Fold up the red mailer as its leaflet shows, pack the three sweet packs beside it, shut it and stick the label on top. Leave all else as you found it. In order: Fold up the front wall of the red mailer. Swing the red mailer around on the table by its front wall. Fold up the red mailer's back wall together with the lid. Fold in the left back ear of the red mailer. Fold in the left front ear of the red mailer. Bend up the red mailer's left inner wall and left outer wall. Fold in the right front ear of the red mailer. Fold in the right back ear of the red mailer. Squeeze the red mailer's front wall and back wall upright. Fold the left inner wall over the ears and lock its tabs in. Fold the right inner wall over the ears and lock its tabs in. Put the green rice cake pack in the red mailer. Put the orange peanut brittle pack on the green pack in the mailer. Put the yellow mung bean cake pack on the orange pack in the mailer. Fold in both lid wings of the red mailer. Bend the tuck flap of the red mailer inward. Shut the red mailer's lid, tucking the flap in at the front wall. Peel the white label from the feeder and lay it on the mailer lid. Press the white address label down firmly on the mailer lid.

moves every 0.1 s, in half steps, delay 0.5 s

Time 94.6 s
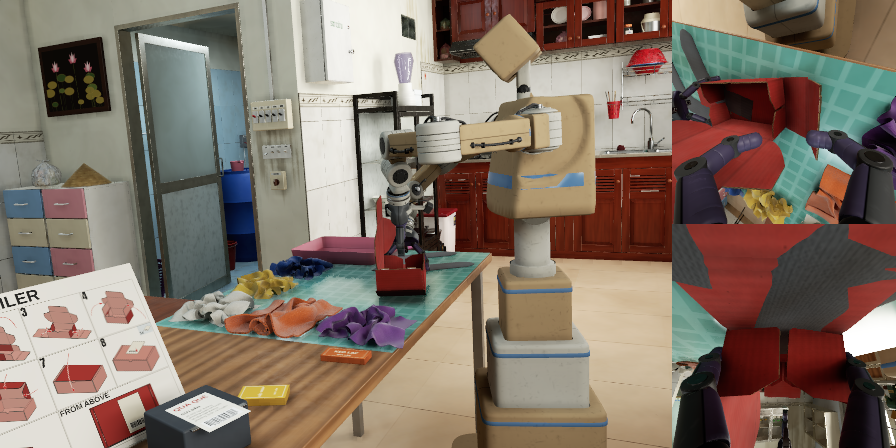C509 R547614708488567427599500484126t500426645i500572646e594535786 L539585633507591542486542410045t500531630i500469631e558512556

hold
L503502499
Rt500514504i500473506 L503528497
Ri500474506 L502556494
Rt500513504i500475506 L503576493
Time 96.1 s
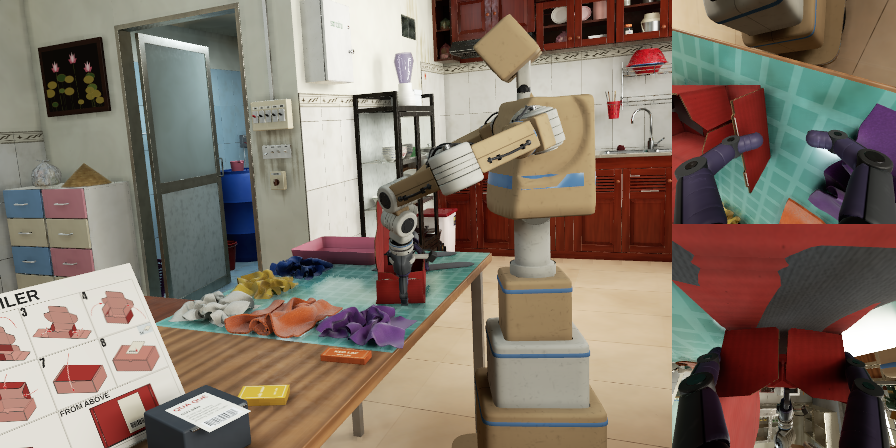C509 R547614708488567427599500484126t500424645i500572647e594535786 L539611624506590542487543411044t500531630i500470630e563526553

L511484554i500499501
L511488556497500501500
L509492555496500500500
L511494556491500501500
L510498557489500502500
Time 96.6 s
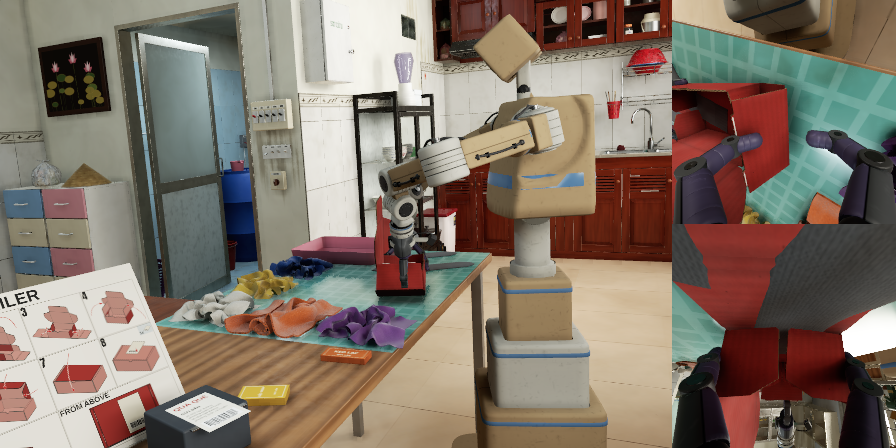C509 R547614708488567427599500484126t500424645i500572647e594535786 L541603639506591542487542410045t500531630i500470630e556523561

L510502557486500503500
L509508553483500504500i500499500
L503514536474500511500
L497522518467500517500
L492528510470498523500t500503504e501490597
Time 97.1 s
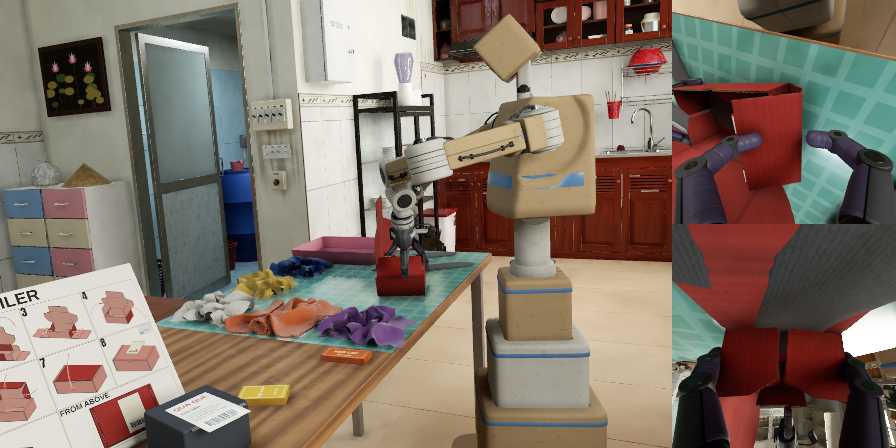C509 R547614708488567427599500484126t500424645i500572647e594535786 L543601654506593537487537408044t500531630i500470631e550522577

L487532506473496526500t500497505i500506500e506486588
L482534502480496529500t500493506i500512500e509490570
L479536498490498531500e509498549
L478536496499500530500t500505508i500503499e507510526
L478538496504500529500t500504509i500506497
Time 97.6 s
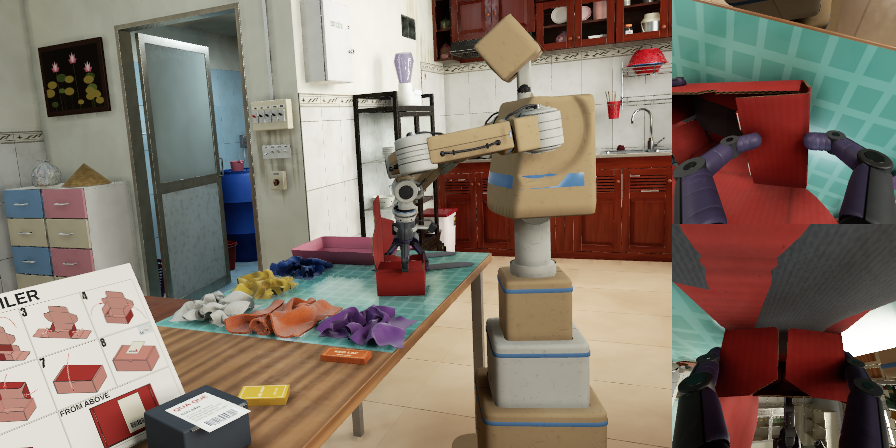C509 R547614708488567427599500484126t500424644i500571647e594535786 L543604661494599514484513402041t500527624i500469630e548519602

L480540496505500526500t500503509i500509495
L478544496506500524500t500504513i500507498
L477552498505500519500t500507516i500502501
R499498497500500500500t500515506i500480505 L502498501499500497500i500499502
hold
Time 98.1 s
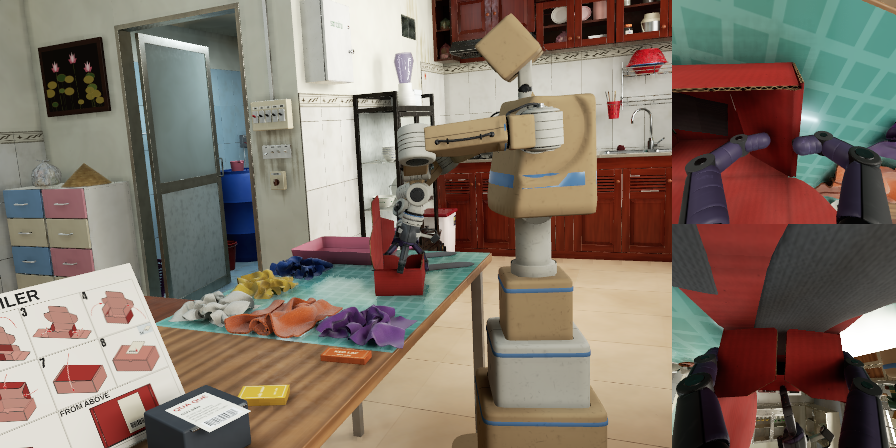C509 R547615708487567427599500483126t500422644i500571647e594535786 L538608661468595504485499401022t500517616i500478629e549516614

L507494503498500493500t500507517i500501501
hold
Lt500504511i500504499
L503510497t500501506i500503500
L505504498503504499500t500502506i500501500
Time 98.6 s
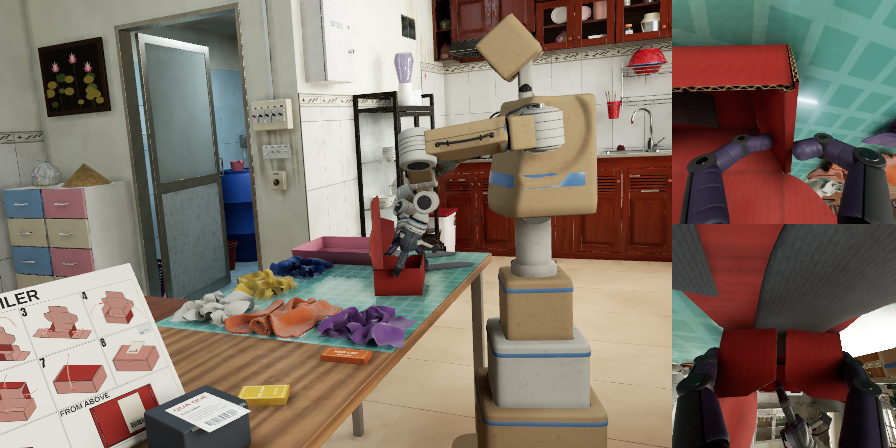C509 R547615709487567427598499482126t500422644i500570647e595535786 L535610660458591506485499401018t500516612i500480628e550518614

L507500498503506499500t500504506i500497501
L503502497t500506506i500494501
L498508495502502501500t500505507i500496501
L491518495t500506508i500498501
L486526497503500503500t500506510
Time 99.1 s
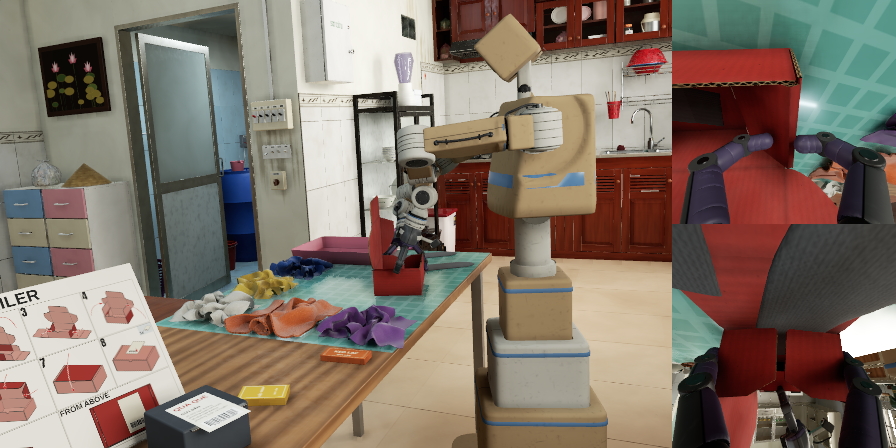C509 R546615709487567427598500482126t500421644i500571647e595535786 L536607661461592505484498401020t500518622i500481629e550516614

L486526499t500507511
Lt500508511
Ri500481505 Lt500505509i500504499
Lt500504508i500505498
L494520498t500503506i500504499
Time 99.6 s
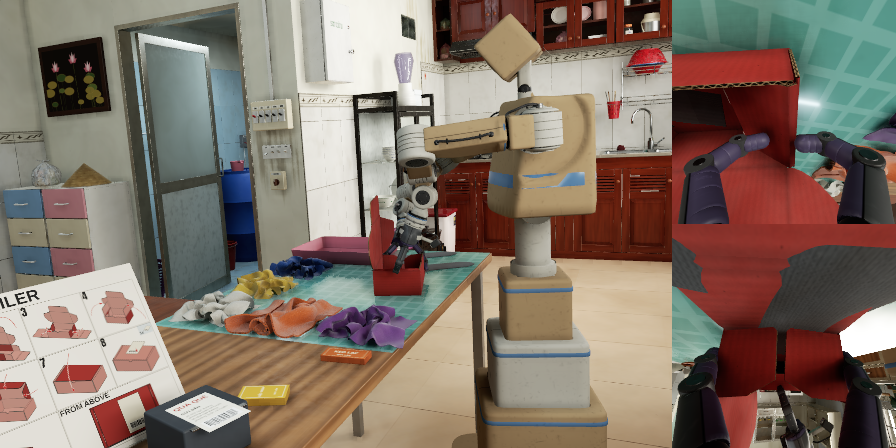C509 R546614709486567427598500482126t500421644i500570648e595535786 L535607661460591507482499402024t500518621i500477630e549516613

L498506495501500498500t500501503i500501500
L502492490501500496500t500501502i500498501
L502490484t500504503i500495501
L504494480t500505501i500493500
L505496483t500504500i500495500
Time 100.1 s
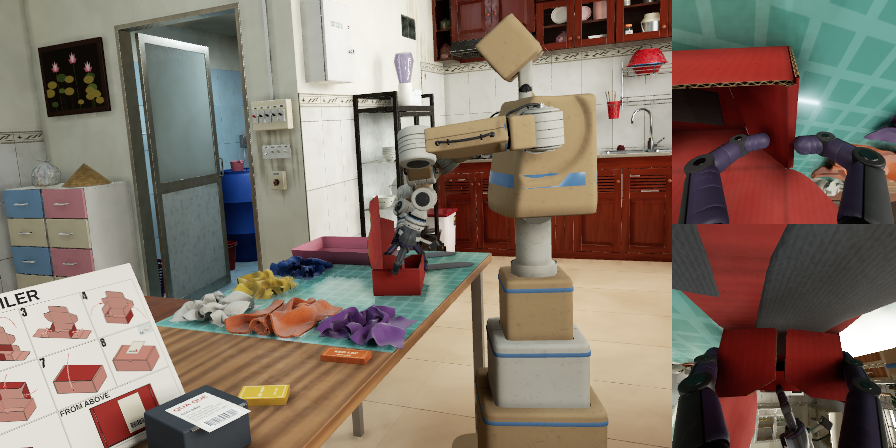C509 R546615709486567427598500481126t500421644i500570648e595535786 L535608661460591507482499402023t500518619i500478629e549517613

L501498486i500497500
L500500489
hold
hold
L501500496i500502500
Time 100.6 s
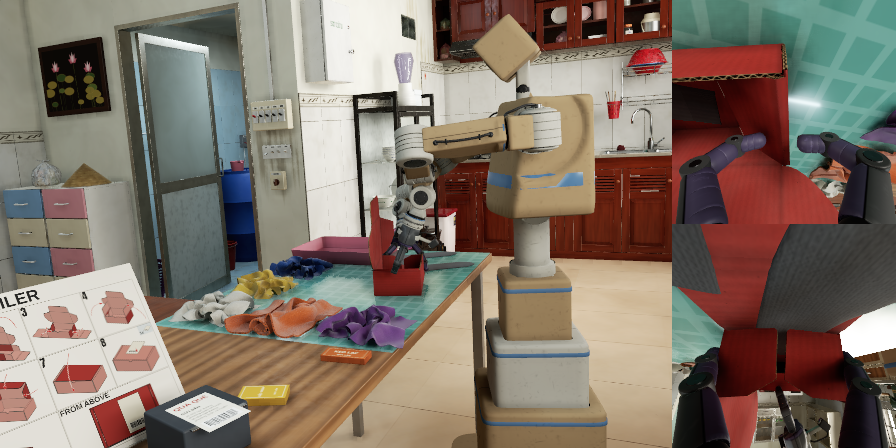C509 R546615708487567427598500482126t500422644i500571647e595535786 L535606658461592507482500402034t500522622i500471630e548515609

Li500503500
hold
Rt500516506i500481505
L501504496i500504499
L501512496
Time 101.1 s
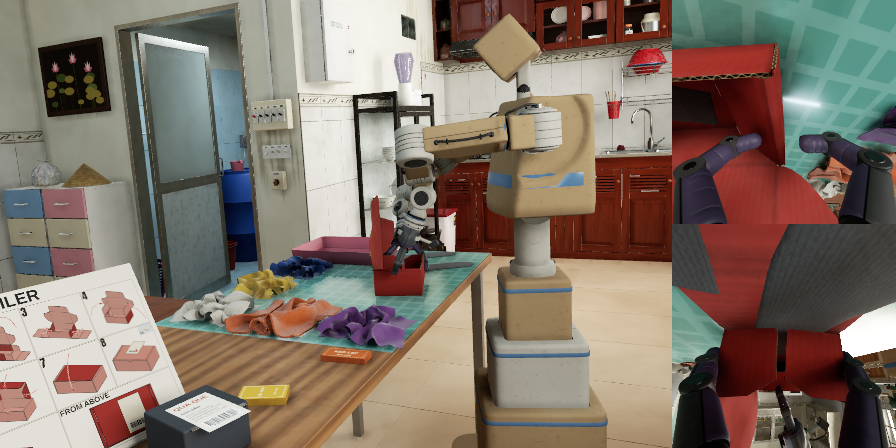C509 R546615708487567427598500482126t500422644i500571647e595535786 L534607657461592507482500402038t500523622i500469630e548515608

L499518497500498500500t500503508i500502500
L497520501499498502500t500501508i500504500
L495522502500500506500i500504500
L492522503501500509500t500499501
L492524505503500510500t500498500i500505500
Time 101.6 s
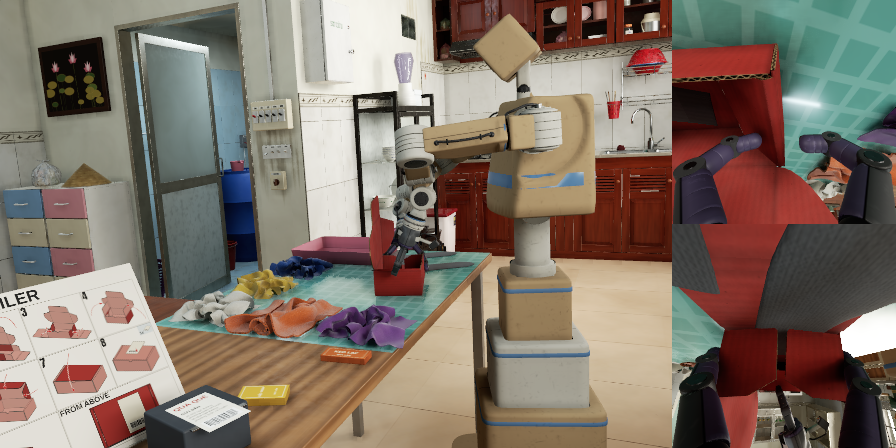C509 R546615708487567427598500482126t500422644i500571647e595535786 L534607657461592507482500402037t500523622i500469630e548516608

L491526507503500510500e507518516
L493526506501500509500
L496524505502502507500t500498499i500505499
L499522502502502507500t500497499i500505499
L501520498t500497499i500506498
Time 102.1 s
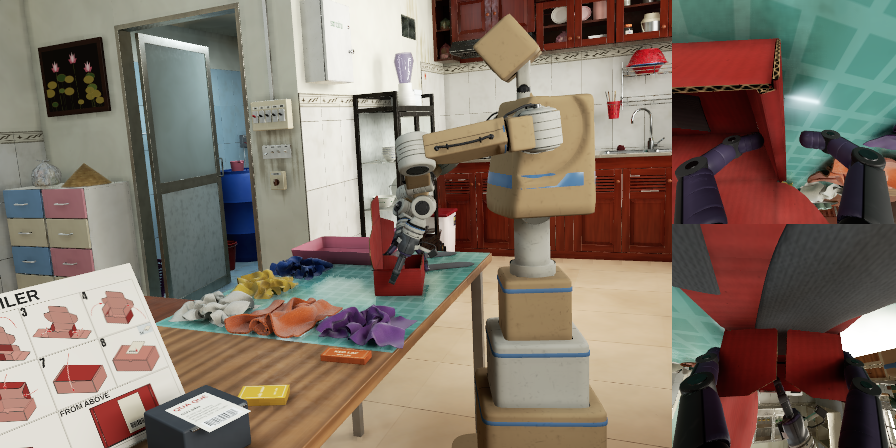C509 R546615708487567427598500482126t500422644i500571647e595535786 L532614659457590508483500401035t500524629i500472629e549521610

L501512496500500504500t500496499i500506498
Lt500496499i500507498
L501500496t500496499i500507499
Lt500496500i500507499
L500498494t500495499i500507498
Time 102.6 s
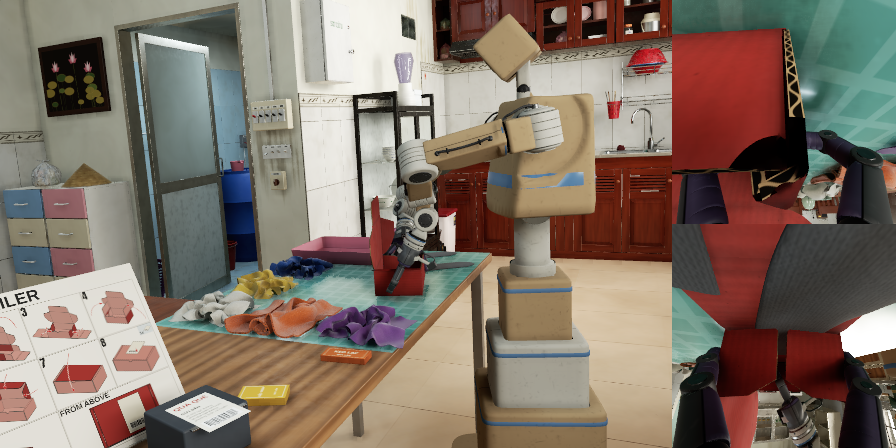C509 R546615708487567427598500482126t500422644i500572647e595535786 L530620660452587509482500402027t500520628i500477629e551526613

Lt500495499i500507498
Lt500495499i500507498
Lt500496499i500507498
Lt500496499i500506498
Lt500495499i500506498
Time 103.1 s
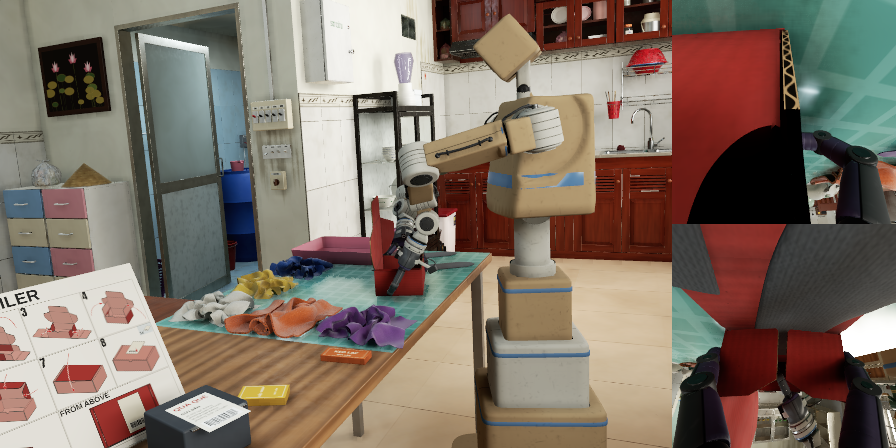C509 R546615708487567427598500482126t500422645i500572647e595535786 L530621660451587509482500402015t500515627i500483627e551527613

Lt500495499i500506498
L503496497t500495499i500507498
Lt500495498i500508497
L503498497t500494498
Li500509496
hold
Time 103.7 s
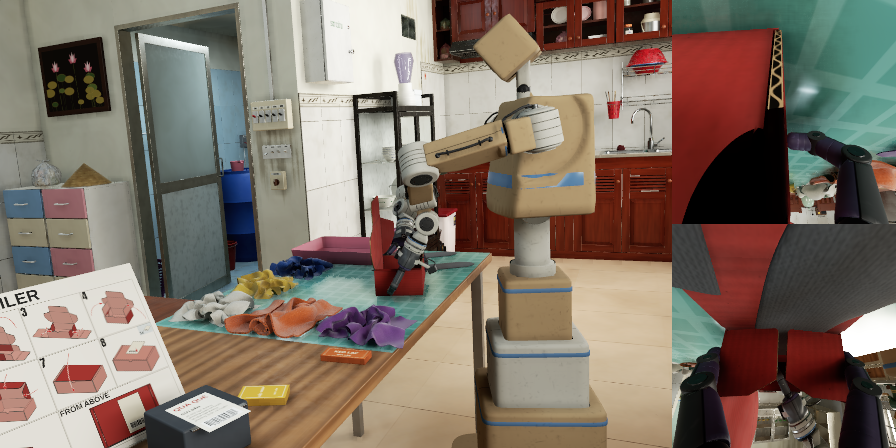C509 R546615708487567427598500482126t500423645i500572647e595535786 L530621659451587509482500402005t500510627i500488627e551527613

B500501500
B501509500
B502524499
B502539498
R500496489 B503548497
B504551497
B504549497
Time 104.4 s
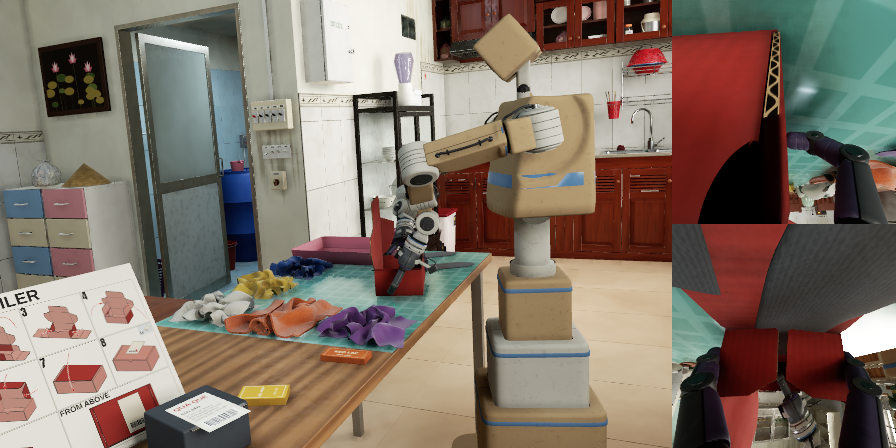C509 R546615708487567427598500482126t500423645i500572647e595535786 L530621659451586509482500402004t500509628i500488629e551527612

B503539498
B501522499
B499511496
B496514483
B492526466
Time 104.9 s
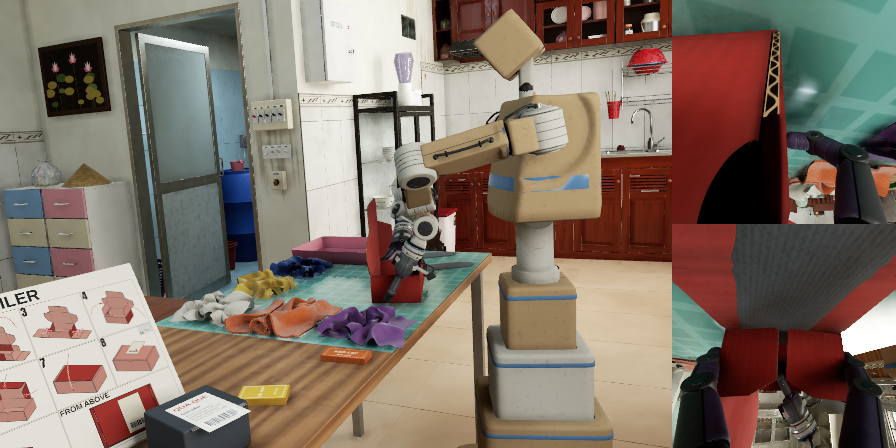C509 R542614689487567427598500482126t500423645i500572647e591535767 L526621640451586509482500402004t500509628i500488629e546526593

B489539450
B488546440
B487549436
B487548438
B488542445
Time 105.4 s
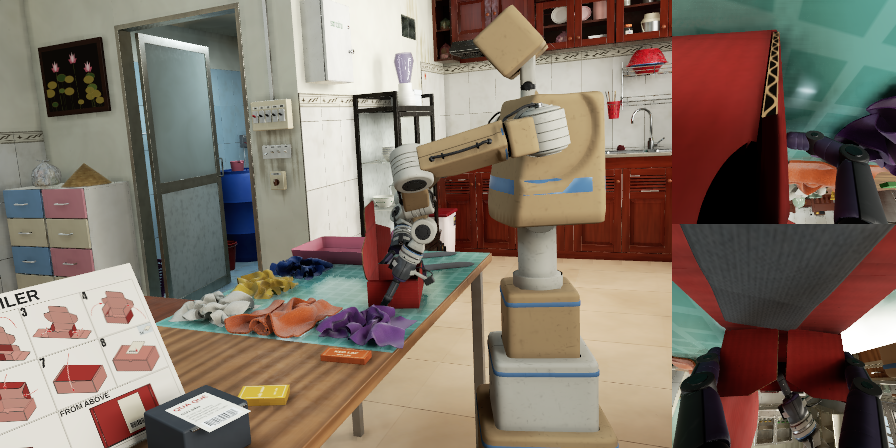C509 R541615680485567427598500479126t500423645i500572647e593535755 L524621631451587510479500402004t500509628i500488629e543527583

B491532458
B495519476
hold
hold
hold
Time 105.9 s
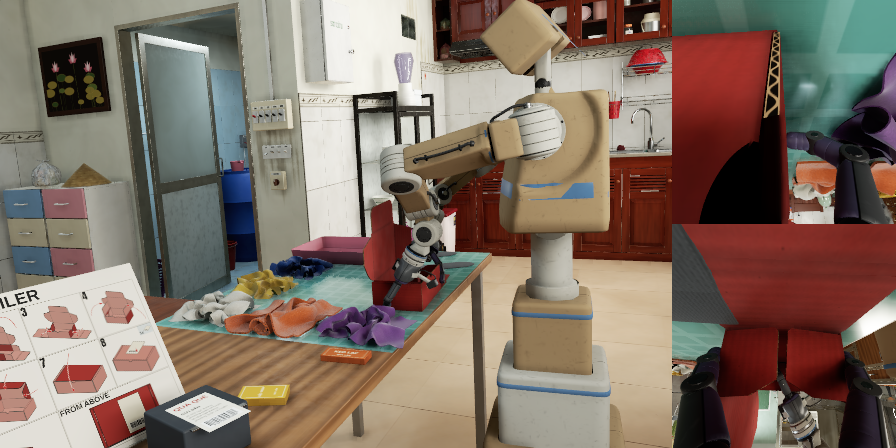C509 R555615671468567433590500457126t500423645i500572647e625535731 L527621627455586521457500410004t500509629i500488629e534527577

hold
hold
R501496496500500500500t500512504i500485504 L503496499
R502496501t500504502i500495502 L506496502500498500500
R510496519503498497500t500499500i500501500
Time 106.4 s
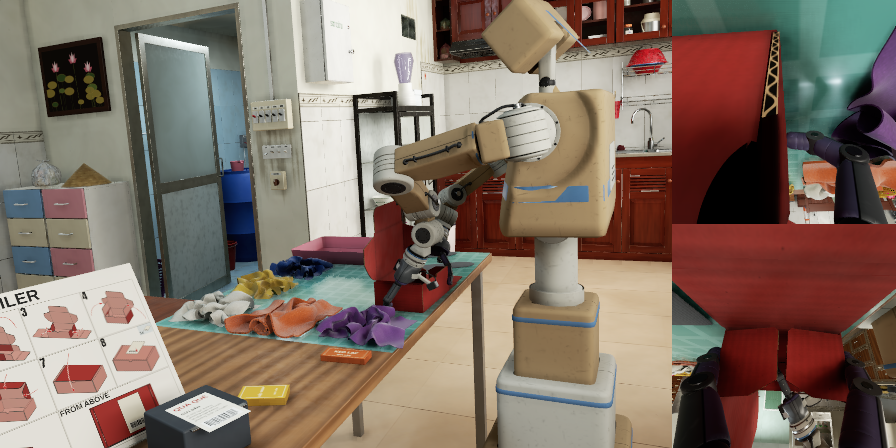C509 R559615669464567435588500452126t500423645i500572647e629535727 L528621627456587524452500412004t500509628i500488629e532527576

R518496535505498491500t500496498i500502499
R532502528505498487500t500495497i500504498 L501498496501500503500
R539506509502498484500i500506497 Lt500494497i500510495
R540508492501498481500t500499499 L501498496503500503500
R531508486501500481500i500504498 L501498498502500505500
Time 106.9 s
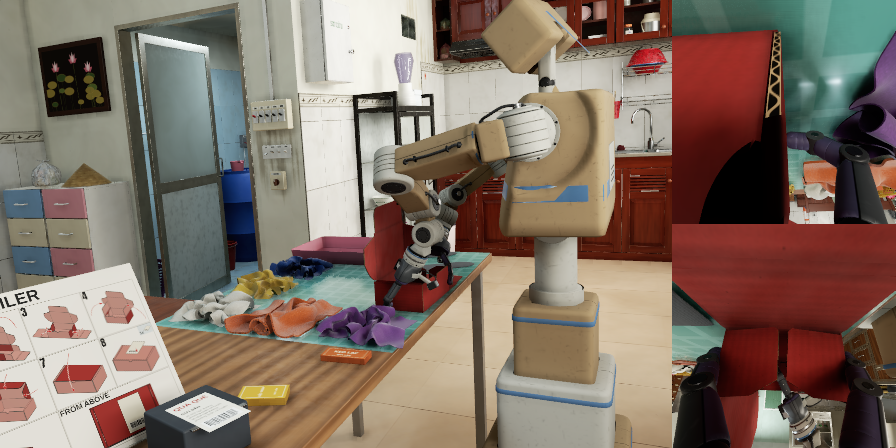C509 R559615669464567435588500452126t500423645i500573647e630535727 L528621627456587524453500412004t500509629i500488629e533527576

R520512488501500487500 L501498498502500505500
R509516493 L501498498502500505500
hold
R503512497t500503501
hold
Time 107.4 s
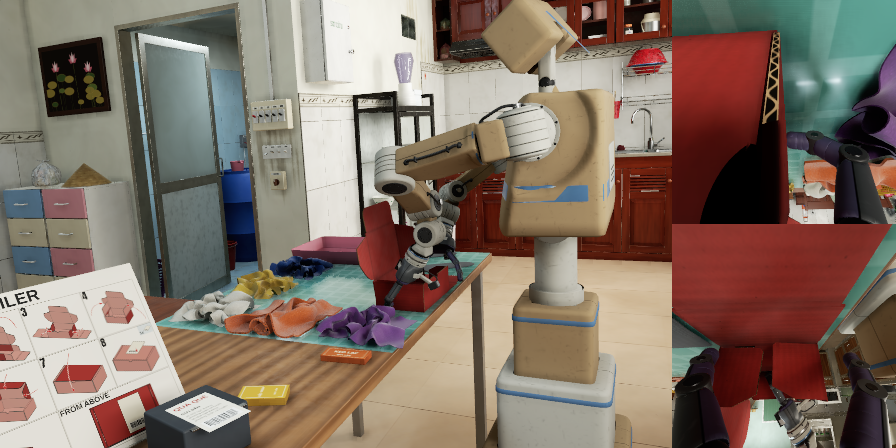C509 R568616673475572436588489453126t500418642i500579644e631532728 L529621627454585525453500412004t500509629i500488629e533527577

Rt500503502
Rt500503502
L502498501503496510500
Rt500504502 L503498503505494519500
L505500504508496523500
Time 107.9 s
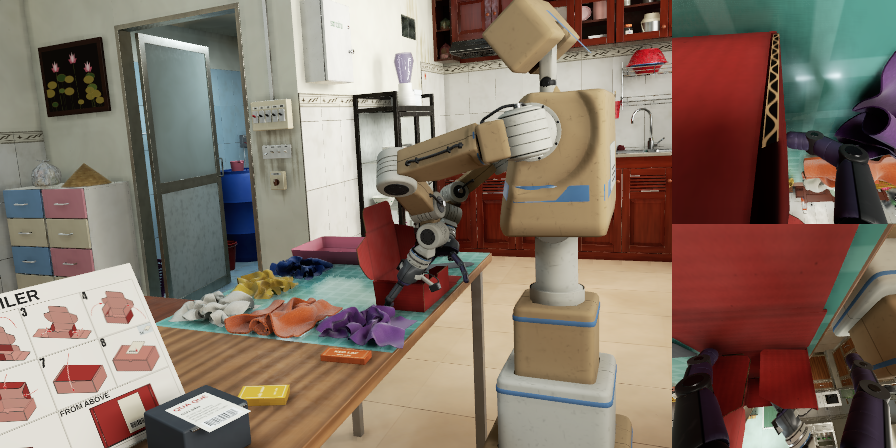C509 R569618672475573437588489453126t500417641i500580643e631533728 L529621627452584526453500412004t500509629i500488629e534528577

L503506503510498523500
Rt500505503 L506512502508498518500
L506520502
L504524501e521540506
L504524500503498514500e522544504
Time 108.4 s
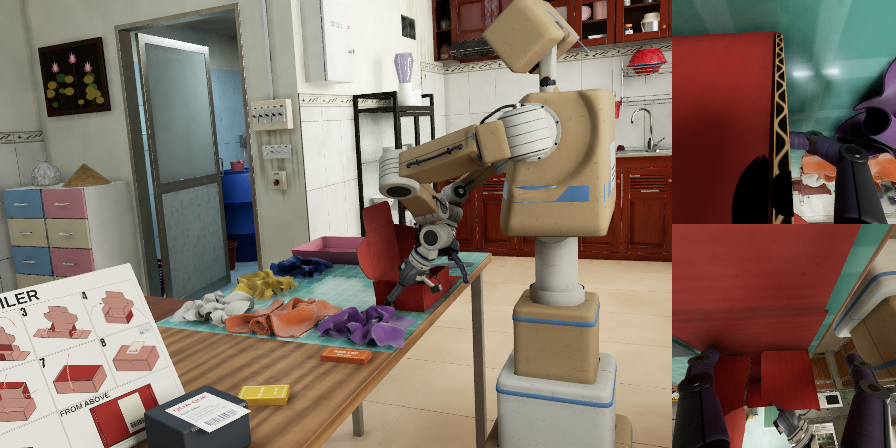C509 R569618672474574437588490453126t500417642i500580643e631533728 L528620628446580526455498411004t500509629i500488629e536531580

Rt500506503 L504524500e525544508
hold
hold
Rt500506502 L504516501506498513500
L504510501507500509500
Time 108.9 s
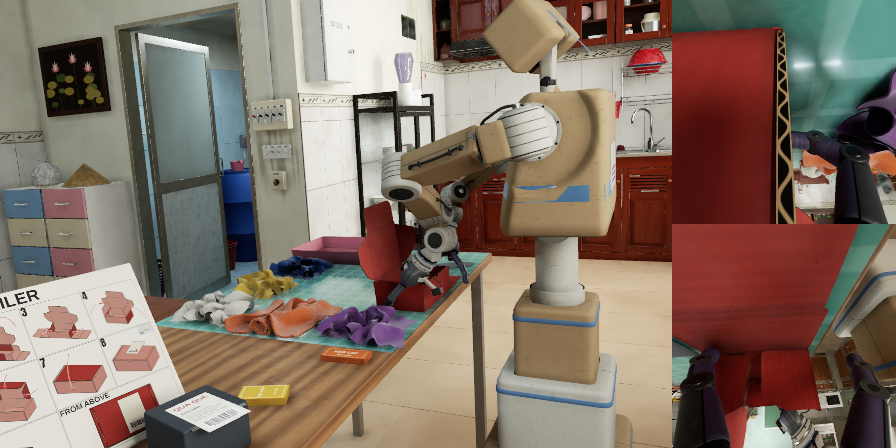C509 R569618672474574437587490452126t500418642i500580643e631533728 L528620628444577529454500411004t500510630i500489629e536531579

Rt500506502 L503504499502500505500
L503500499498498499500
Rt500506503 L502500501495498496500
Rt500506503 L502498501496500494500
hold
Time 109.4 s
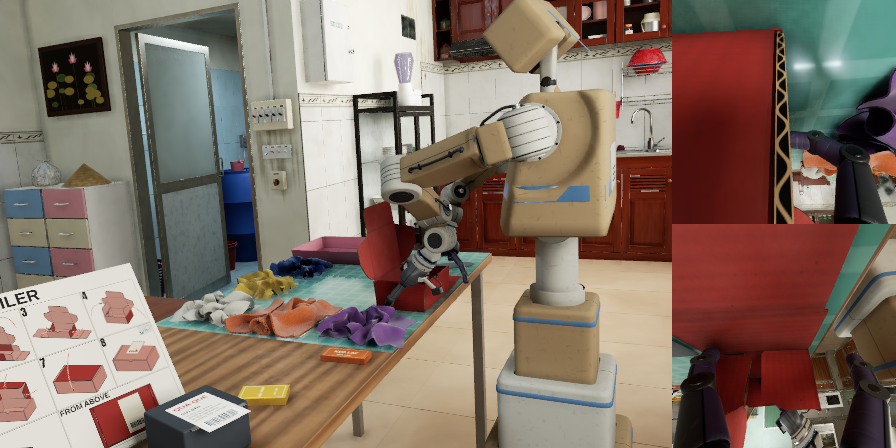C509 R569618672474574437587490452126t500418642i500580643e631533728 L528620628445578529454500411004t500510630i500489629e535532578

hold
hold
Rt500507503 L504500501499496508500t500491495i500510494
L504502501499492514500
L504504501504494519500
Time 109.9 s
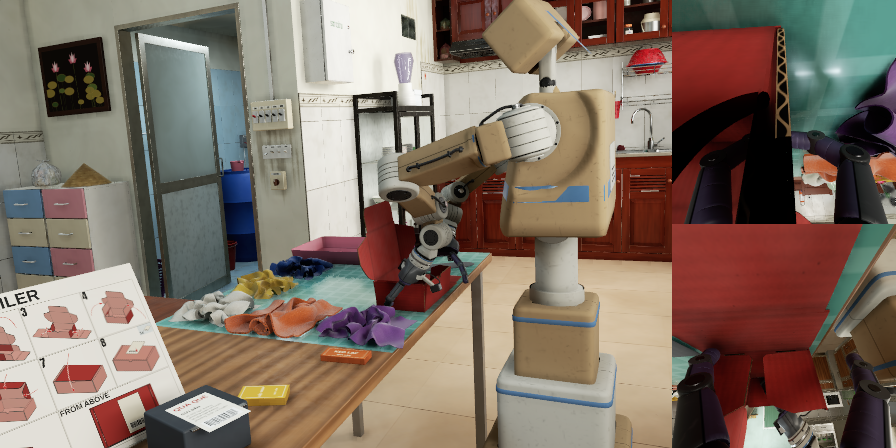C509 R569618673474574437588490453126t500418642i500580643e631533728 L529620628449582526454500411004t500510630i500489629e534531577

L504508501507498520500
L504516501507498516500
L504522500
L504524500504498512500e525522518
L504526500e527526519
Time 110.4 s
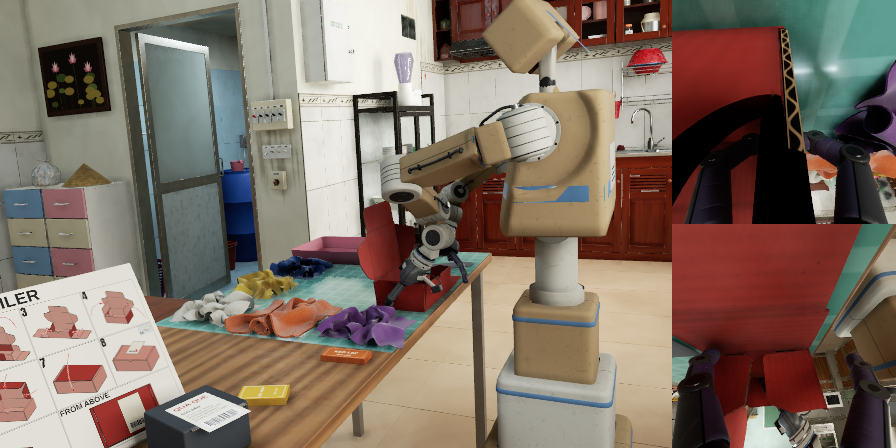C509 R569618673474574437587490453126t500419642i500580643e631533728 L528620628445580524456497410004t500510630i500489629e537533579

L504526500
Rt500508504
hold
hold
L505518498506502507500t500495497i500505497
